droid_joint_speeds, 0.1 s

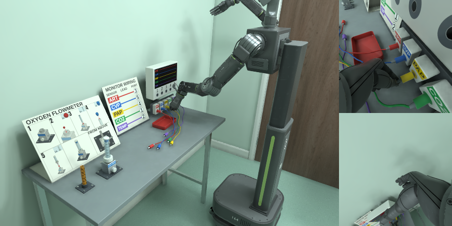R joints 119 67 -78 101 103 -66 107, 521 -225 711, 29 90 -34, 82 -41 -40, 81, tips 13 -10 103, 18 89 104, 3 90 105, -11 90 102, -24 88 86. L joints 31 13 -41 60 4 -69 141, 596 176 40, 48 -35 -81, 4 -91 42, 0, tips 7 -41 103, 14 -43 105, 5 -39 53, -8 -36 47, -18 -35 43. Torso joints 885. Base. Camera -407 1519 736, 55 -73 -40, -79 -61 1

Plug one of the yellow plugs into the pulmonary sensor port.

[-0.01, -0.01, -0.01, -0.02, 0.00, 0.01, -0.01, 0.00, 0.000, 0.000, 0.000, 0.000, 0.000, 0.000, 0.000, 0.000, 0.000, 0.000, 0.000, 0.000, 0.000, 0.000, 0.000, 0.14, -0.10, 0.01, -0.32, 0.01, 0.14, -0.06, 1.00, 0.000, 0.000, 0.000, 0.000, 0.000, 0.000, 0.000, 0.000, 0.000, 0.000, 0.000, 0.000, 0.000, 0.000, 0.000, 0.000, 0.000, 0.000, 0.00]
